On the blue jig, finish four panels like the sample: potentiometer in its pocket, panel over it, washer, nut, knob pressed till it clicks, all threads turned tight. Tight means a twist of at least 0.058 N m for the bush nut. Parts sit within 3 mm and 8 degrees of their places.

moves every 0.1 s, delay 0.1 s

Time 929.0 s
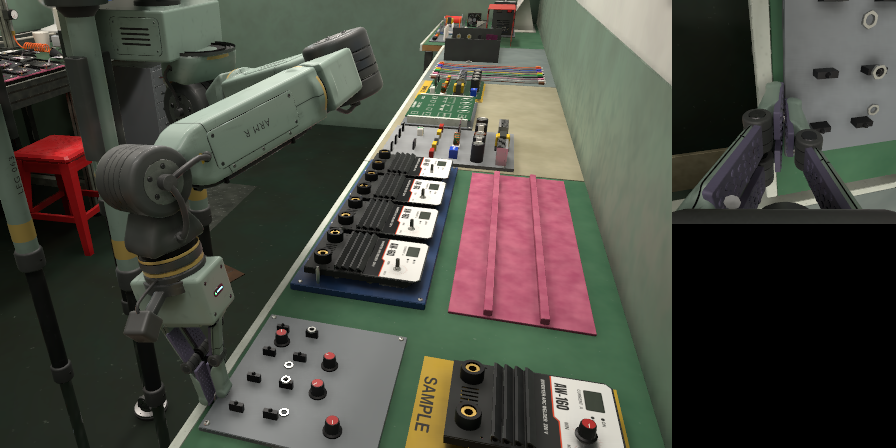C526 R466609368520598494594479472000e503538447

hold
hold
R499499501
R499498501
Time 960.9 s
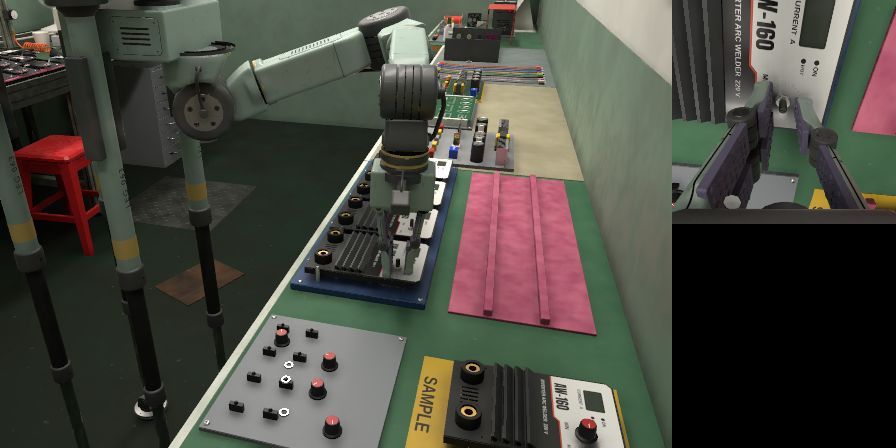C526 R523602421500600500598500518017e524537511

R503500502499439500500e501505503
R503500502500440500500
R502501502500441500500e500501502
R502502503500440500500e501504503
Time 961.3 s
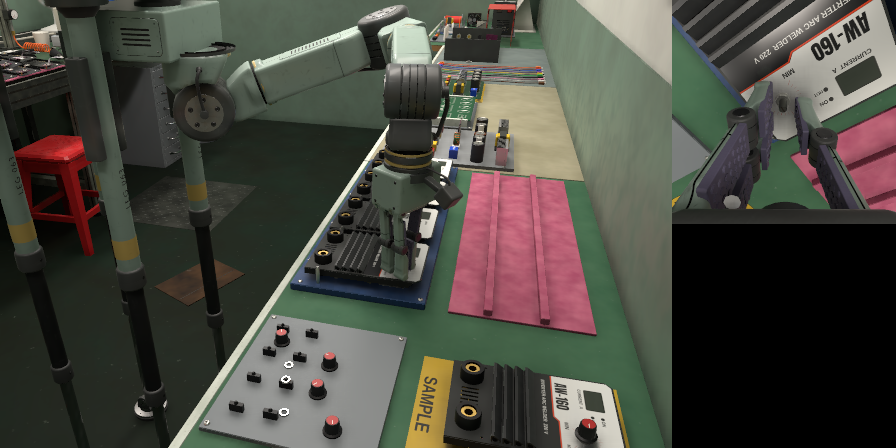C526 R525601422500600500559500581017e524537512

R501502504500439500500
R500502504500440500500e500500503
R498502503500439500500e501503503
R499502502500440500500
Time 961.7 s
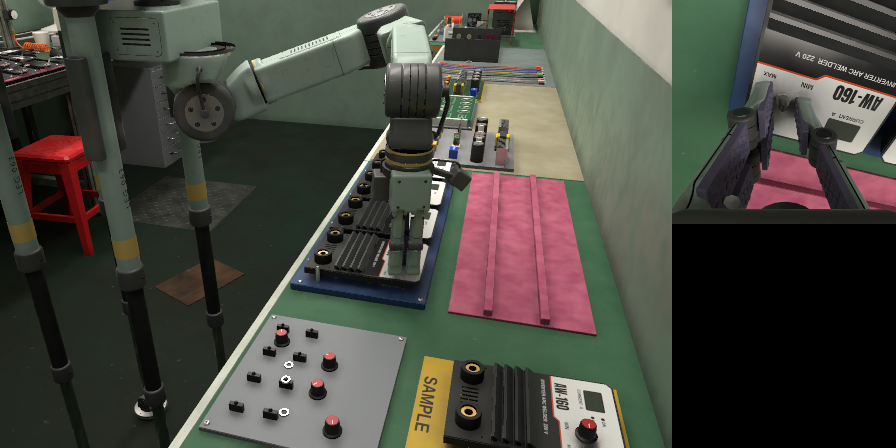C526 R525602423500600500476500597017e524537514

R499502502500457500500
R499502501500479500492
hold
hold
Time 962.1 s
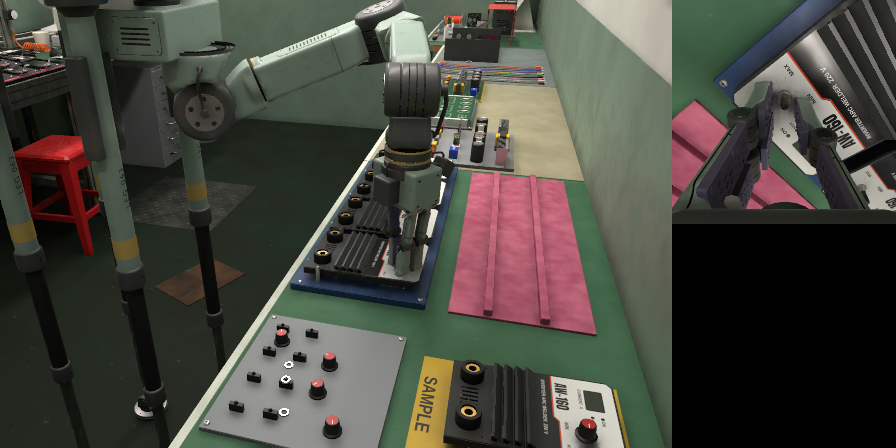C526 R525602424500600500440500580014e523535514

hold
R500502499500502500500
R500501498500518500500
R501501497500541500500
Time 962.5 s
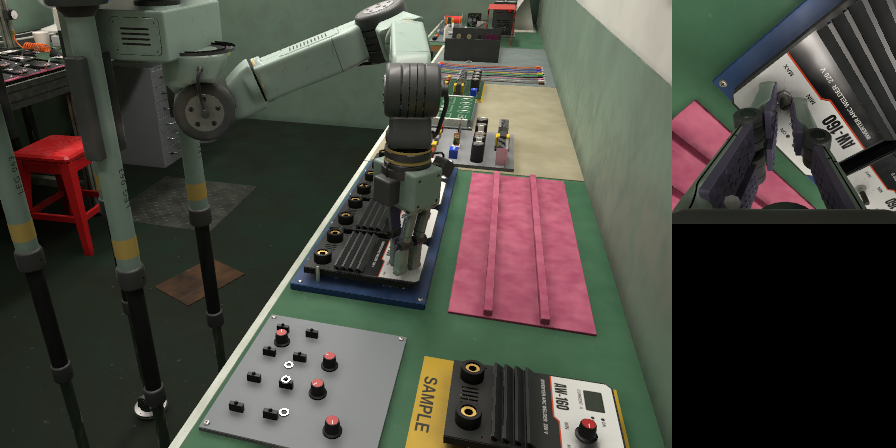C526 R525602424500600500448500585010e524535514

R500501497500557500500
R500502497500562500500
R499502497500562500500
R499501497501561500500e505517495
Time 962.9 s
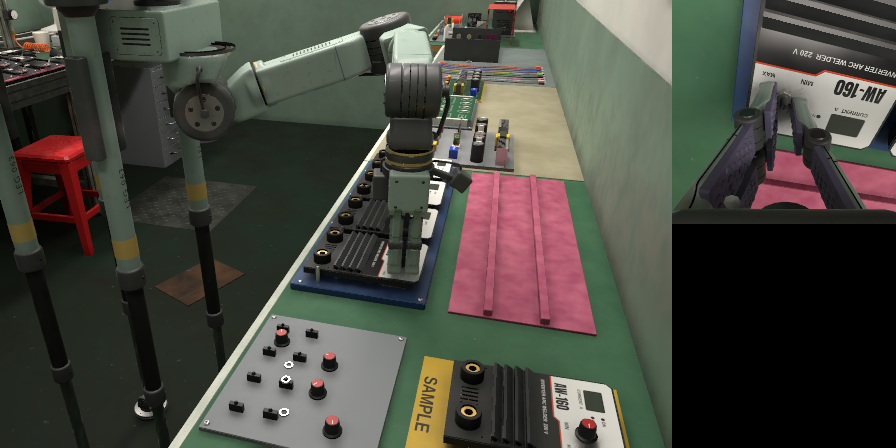C526 R525602422500600500527500596010e526541513

R499501497501562500500
R498502498500563500500
R498502499500561500500
R497502499500561500500
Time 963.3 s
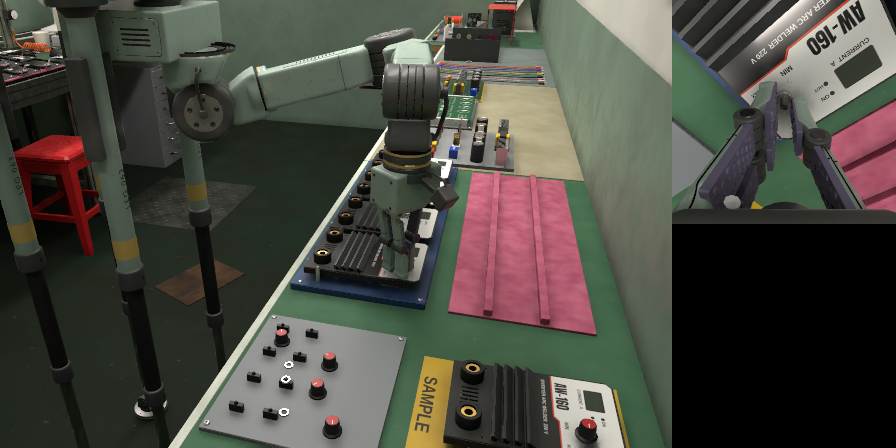C526 R524602421500600500591500540010e527547511

R497502500501561500500
R498501501500561500500
R498501502500561500500
R499502502500562500500
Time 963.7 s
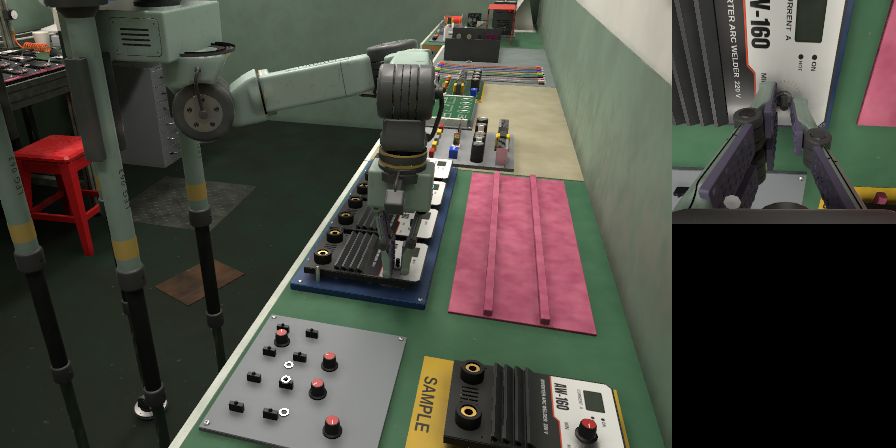C526 R522602421500600500590500456010e528551511

R499502502501562500500e502513499
R499501503501562500500
R500502503500562500500e500501503
R500501503500561500500e499494505
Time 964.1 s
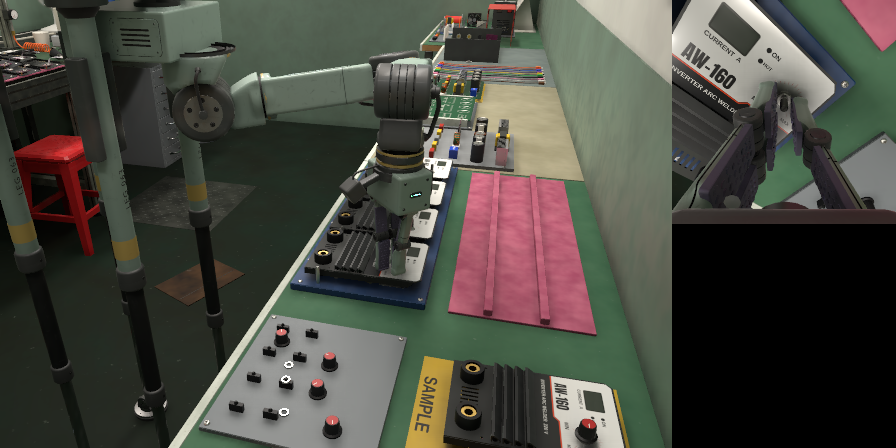C526 R521602422500600500525500403010e529555511

R501502503500562500500
R502502503500562500500
R502502502500562500500
R502501502500561500500e499494503
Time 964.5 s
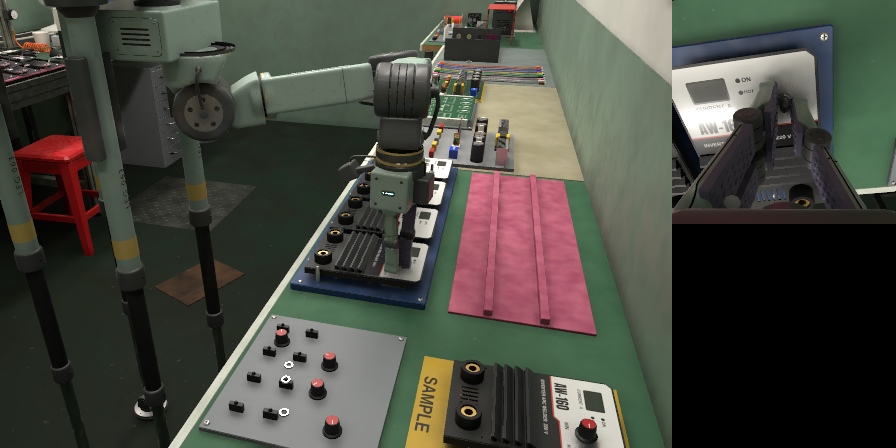C526 R522602424500600500442500419010e529556513

R503501501500562500500
R503502502500561500500
R503502501500543500500
R501502500500520500500
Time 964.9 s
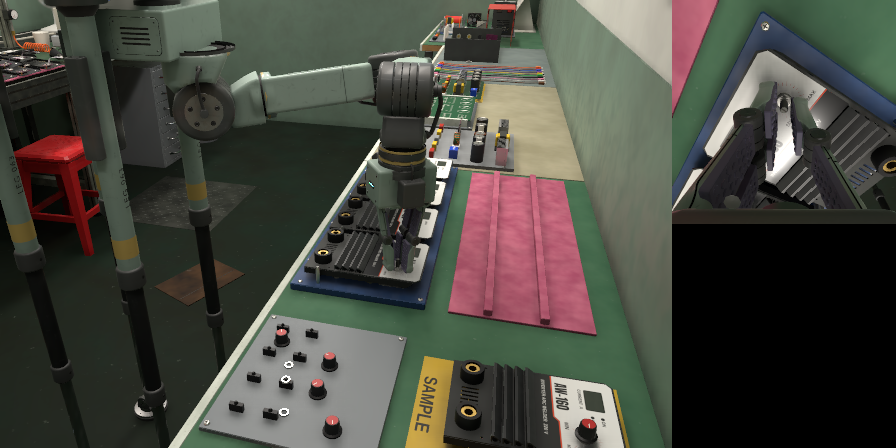C526 R523602424500600500401500488010e529556513

hold
R500501500
R500500500500500500500
hold
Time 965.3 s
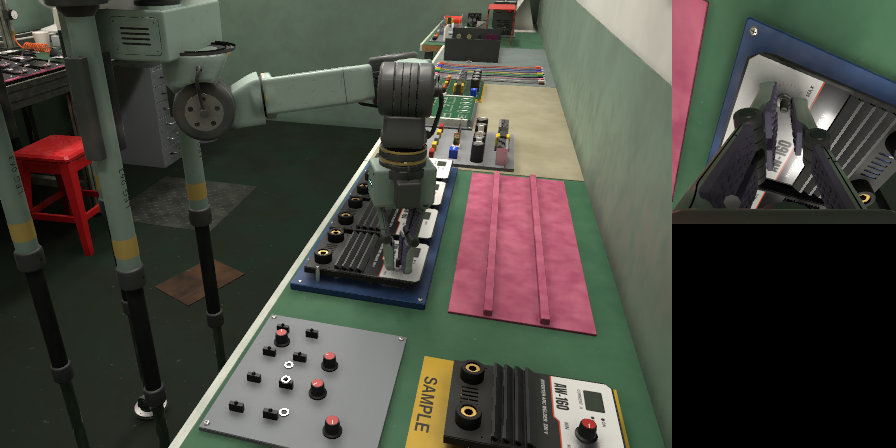C526 R523602424500600500401500489010e529556513

hold
hold
hold
R500500500500500500507
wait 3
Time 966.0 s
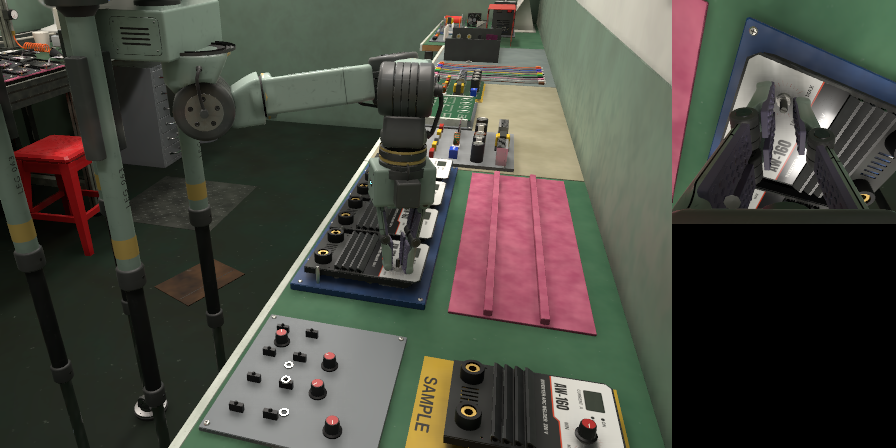C526 R523602424500600500401500489017e529556513

R500500500501487500500
R499500499501464500500
R498499499500447500500
R497499498500440500500
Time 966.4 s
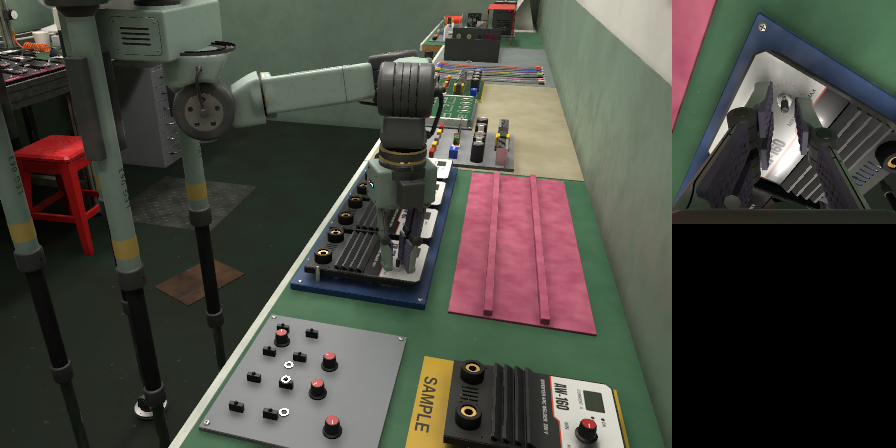C526 R523602424500600500410500457017e528553513

R498500498500439500500
R498500497500439500500
R499500497500439500500
R500500497500440500500
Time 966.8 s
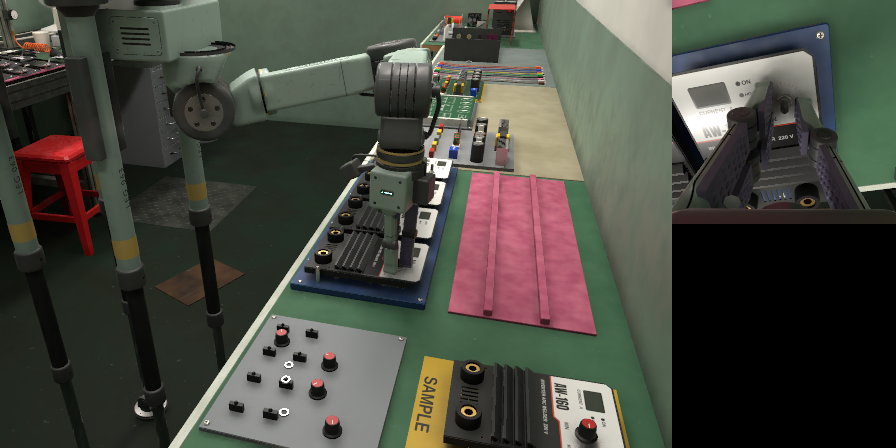C526 R522601423500600500475500403017e527548513

R501500497500440499500
R501500497500439499500
R501500497499440500500
R503500498499439500500
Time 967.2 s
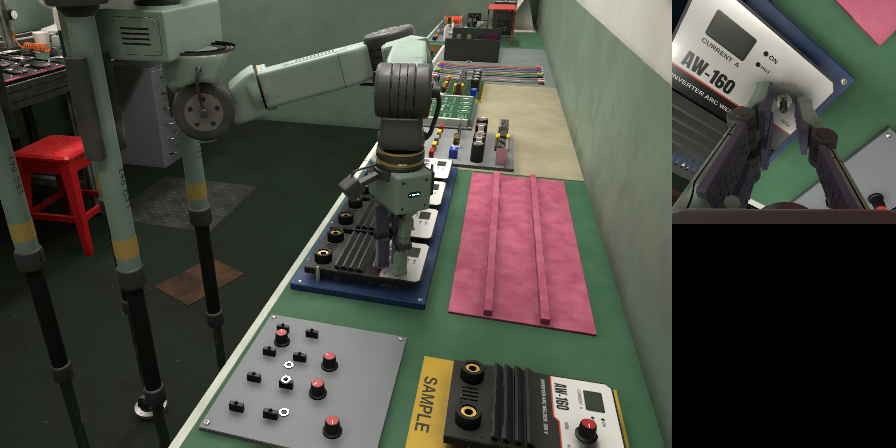C526 R522601422500600501558500418017e526542512

R503500499500440500500
R503500499500440500500
R503500499500440500500
R503499500500440500500e500500501
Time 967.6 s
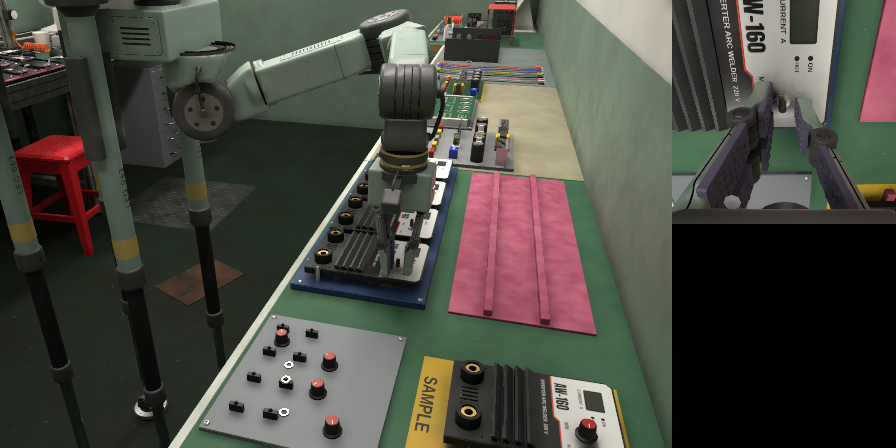C526 R523602421500600500600500492017e524536511

R503499501500440500500e501504502
R503501502500439500500
R502501502500440499500e500501503
R501501503500440499500
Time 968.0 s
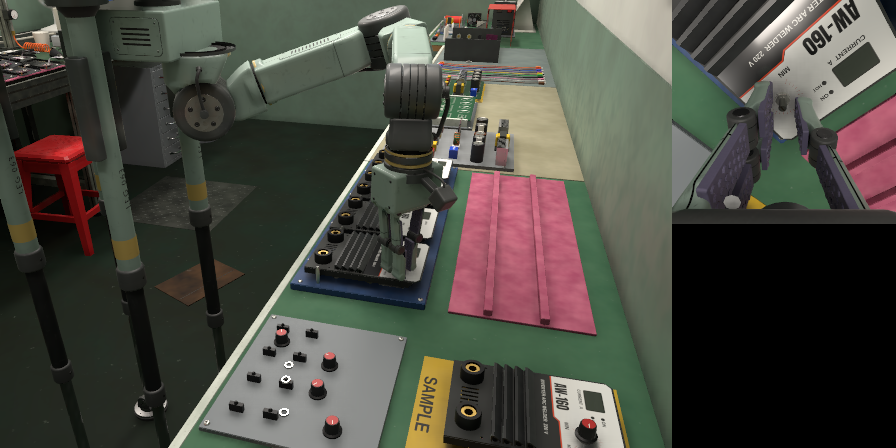C526 R524601422500600500570500571017e524537512

R501503504500440500500e501503504
R502502504500439500500e501503504
R500502503500439500500e499498503
R500502503500438500500e499499503
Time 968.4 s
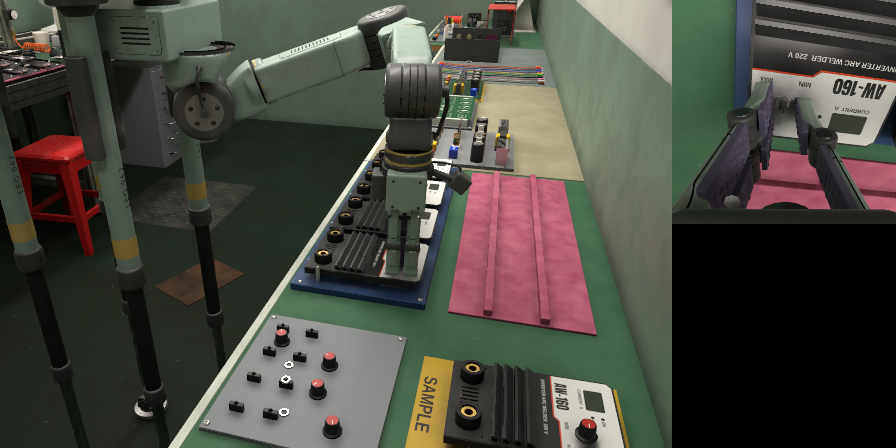C526 R525602423500600500492500600017e524537514

R498502502500452500500e501505502
R499502501500476500500
R499502500500493500492
hold
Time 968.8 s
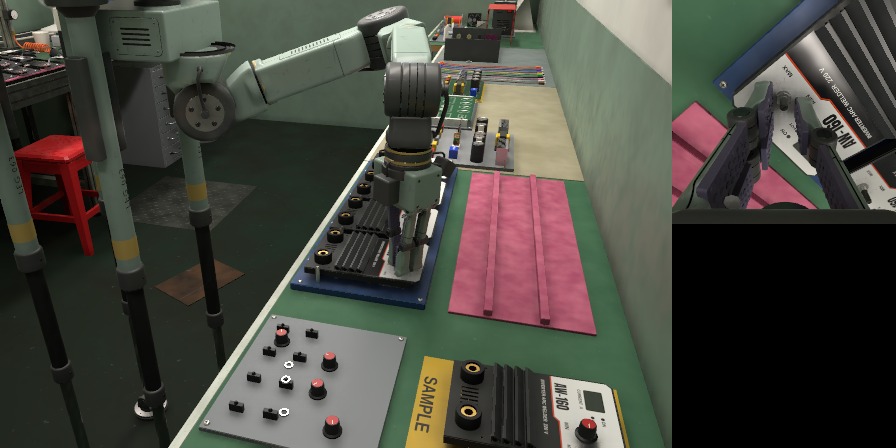C526 R524602424500600500440500580016e524537514

hold
hold
hold
hold
R500501499500514500500
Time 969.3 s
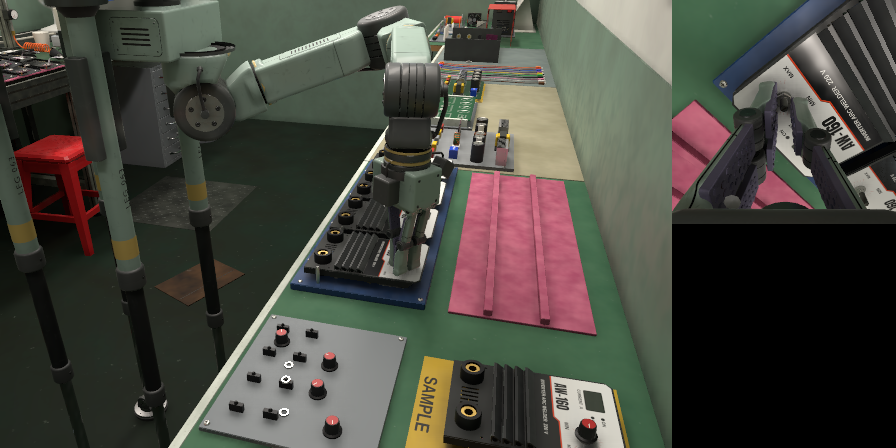C526 R524602424500600500440500580010e524538514

R501501498500537500500
R501501497501554500500
R501501497501560500500
R500501497500562500500
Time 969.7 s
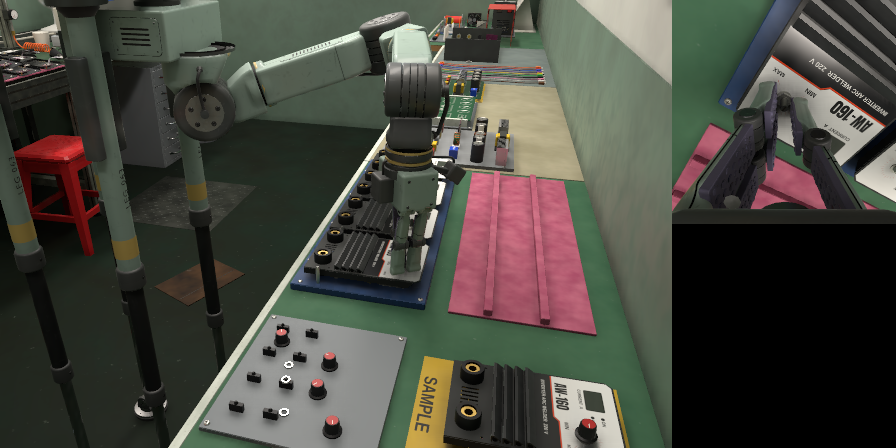C526 R525602423500600500490500600010e526542513

R499501497500562500500e505518497
R498501497500561500500
R498501498500562500500
R498501498500561500500
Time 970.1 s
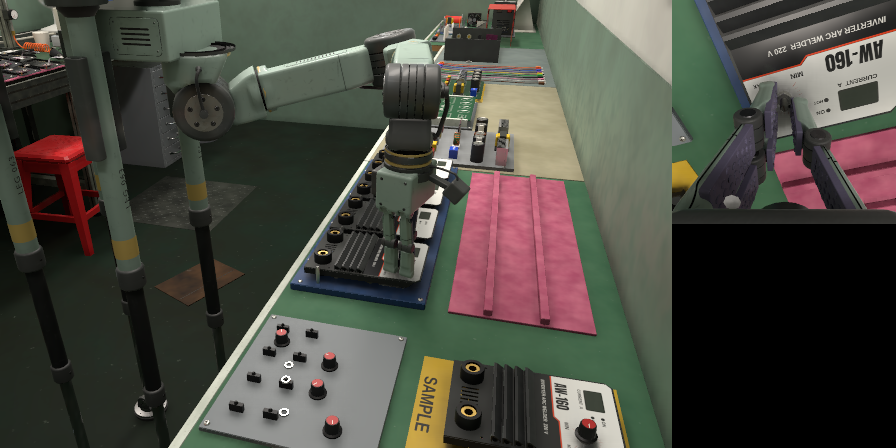C526 R524602422500600500571500570010e527548512

R497501499500560500500
R497501499500561500500
R497501500501561500500
R498501501501560500500
